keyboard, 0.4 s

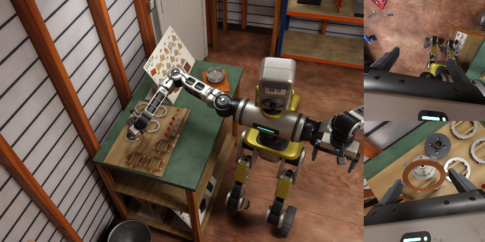R -387 1416 1213, -37 81 46, 70 -9 71, 107. L 418 1061 698, 0 100 0, -88 0 48, 110. Base. Camera 1527, -7 75 66, 100 10 0

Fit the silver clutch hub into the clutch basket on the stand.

R> d17 f12 s6 i3 q14 j8 x1
